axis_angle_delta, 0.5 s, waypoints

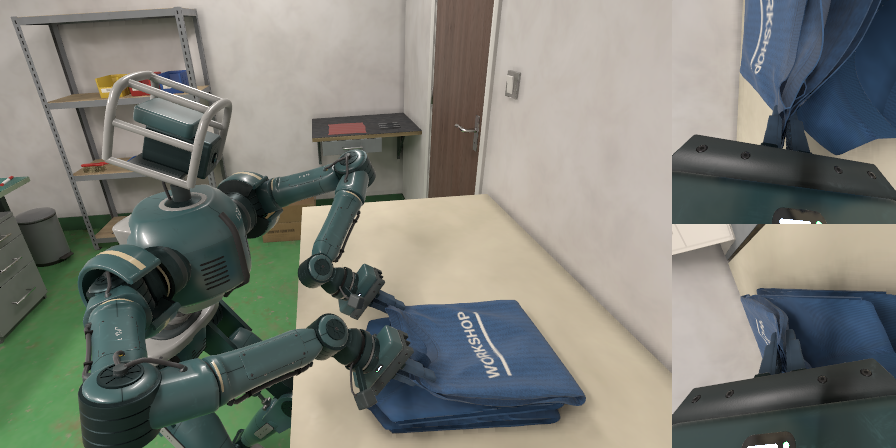R 588 -114 888, 74 35 -57, -51 -25 -82, 8. L 496 68 888, 75 35 -56, -51 -23 -83, 7. Base. Camera 654 -660 1467, -33 83 -44, 94 35 -6

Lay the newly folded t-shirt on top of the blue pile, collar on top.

right position: -1.6 -0.9 -2.0; rotation: 0.43 -0.90 0.01 1.6; gripper: 0.4
left position: -1.6 -0.8 -2.1; rotation: 0.58 -0.82 -0.03 1.7; gripper: 0.4
base: 0.0 0.0 0.0
